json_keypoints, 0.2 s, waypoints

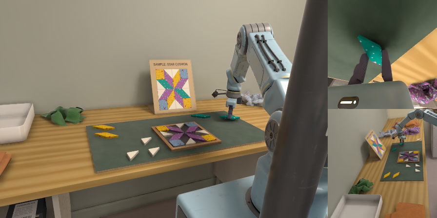R 631 -301 37, 0 0 -100, 71 -70 0, 32. Base. Camera -214 424 405, 87 -37 -32, -38 -92 4
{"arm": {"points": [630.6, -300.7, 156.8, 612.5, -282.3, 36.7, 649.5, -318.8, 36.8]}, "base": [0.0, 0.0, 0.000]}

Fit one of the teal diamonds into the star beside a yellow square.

{"arm": {"points": [620.3, -279.4, 183.5, 599.5, -266.5, 63.5, 642.3, -291.7, 63.6]}, "base": [0.0, -0.1, 0.000]}
